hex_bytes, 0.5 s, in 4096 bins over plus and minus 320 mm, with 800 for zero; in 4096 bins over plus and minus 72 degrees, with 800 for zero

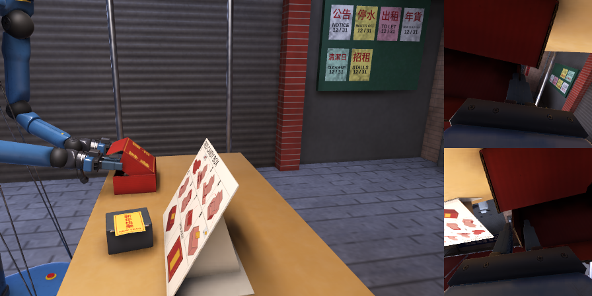R -393 384 1179, 98 16 14, -14 -5 99, 26. L -426 387 1394, 96 15 22, -23 5 97, 2. Base. Camera 502, 0 26 97, 100 -1 0

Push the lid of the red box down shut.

7E174B76580B91F7F5B96800800800800800800FFF800800800
